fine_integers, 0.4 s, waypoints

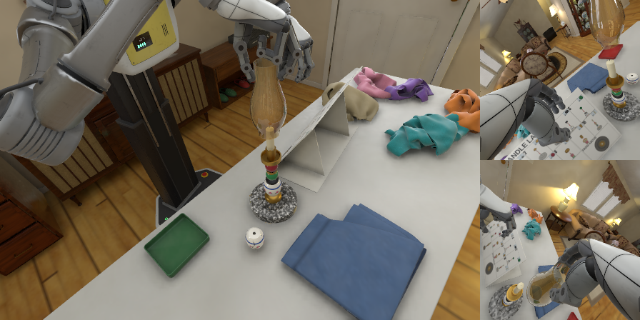R 635 -170 1276, 0 0 -100, 85 53 0, 40, tips 14 23 134, 26 79 135, 7 78 135, -11 46 60. L 586 83 1144, 0 0 -100, -96 29 0, 38, tips 14 -24 134, 26 -77 135, 7 -78 135, -11 -44 71. Camera 848 -564 1492, -44 56 -70, 85 51 -12
63549,-17027,127638,15169,27499,21,3957,1404,2292,13398,2572,7911,13503,696,7827,13505,-1077,4633,6008,58571,8342,114395,-18646,25262,33,3808,1413,-2359,13421,2612,-7748,13500,687,-7827,13521,-1072,-4360,7090

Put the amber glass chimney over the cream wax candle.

61387,-12514,127384,14692,27767,15,2506,1497,3934,13072,2473,7055,13391,680,7097,13307,-1073,4563,6021,58562,8396,114400,-18645,25265,19,3845,1376,-2320,13438,2607,-7677,13497,709,-7766,13527,-1097,-4356,7087
